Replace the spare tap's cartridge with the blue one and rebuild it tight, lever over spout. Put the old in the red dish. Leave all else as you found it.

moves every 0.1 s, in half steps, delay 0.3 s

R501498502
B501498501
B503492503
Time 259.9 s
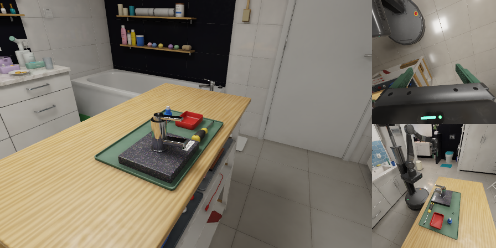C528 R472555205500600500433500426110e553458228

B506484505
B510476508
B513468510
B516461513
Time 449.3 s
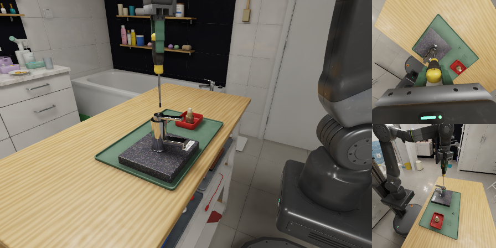C528 R482519392499600499460500592032e570460362

R541500528494386501500
R543502530494386501500
R543506530493386500500
R545514533492386497500
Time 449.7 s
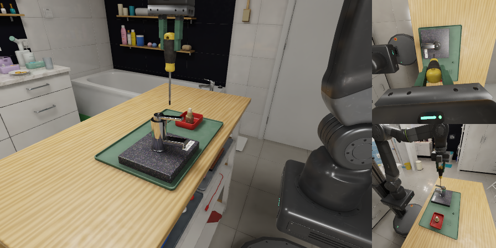C528 R490520398498600494406500533032e576458363

R546532536492386495500
R548548540489386491500
R551562547490386486500
R553574550492386483500
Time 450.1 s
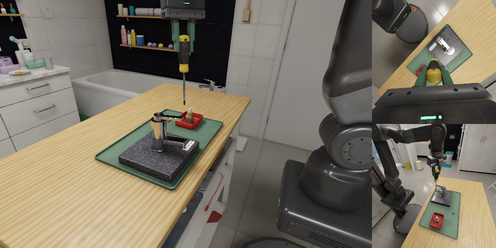C528 R500522405506599490413500451032e578458366

R553580555496386481500
R552582557500388478500
R550582560504388479500
R547580561508388479500
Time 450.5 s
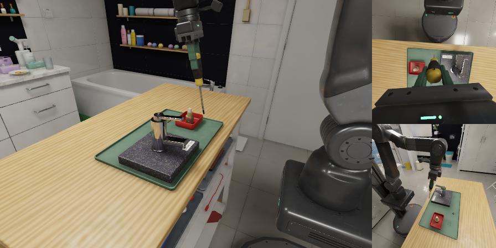C528 R510537415524597495479500402032e573459369

R542576560513390482500
R534574550513398487500
R514574519505428496500
R495574482495460504500
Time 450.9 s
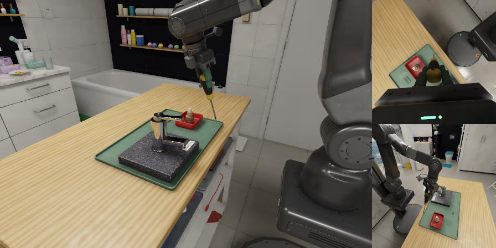C528 R521555429532592523558500419032e571460370

R474576451477484514500
R466592434459496524508
R465602440455500526500
R469596445461500525500
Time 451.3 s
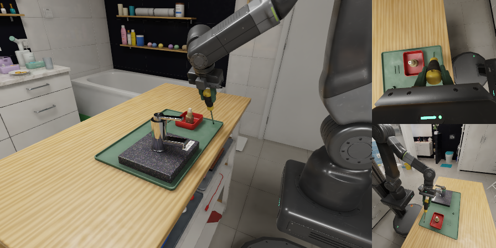C528 R522570429520591536588499453032e571460370

R477588457469500518500
R487574473481502512500
R492554483489502507500
R496536488495500504518
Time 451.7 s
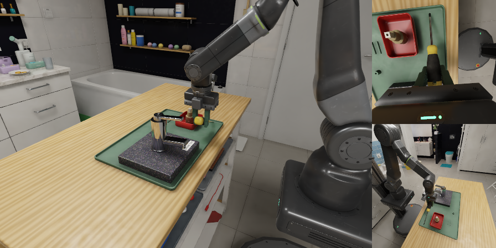C528 R515590417504600508589500454032e564463374

R499518494
hold
hold
hold
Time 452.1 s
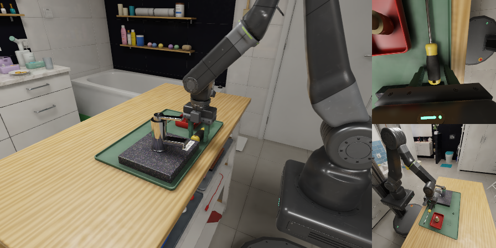C528 R514601414500600500589500454050e556468378

hold
R501484498
R503464499
R507436497
R511414493
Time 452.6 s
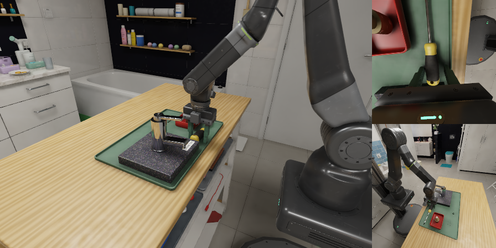C528 R514602414500600500589500454050e555468378

R523402486
R532402483
R534414484
R529430485
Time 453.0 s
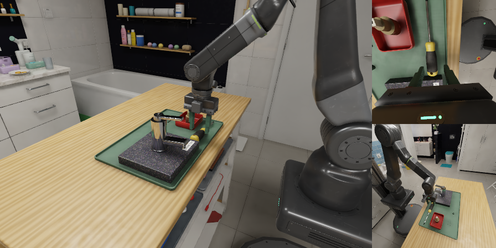C528 R515589413500600500589500454050e565463374

R518452490
R511470493
R507486497
hold
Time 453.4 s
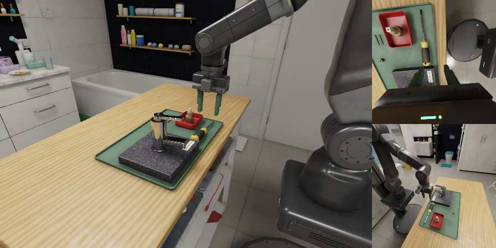C528 R522569410500600501589501454050e584456365

hold
hold
hold
R500500500
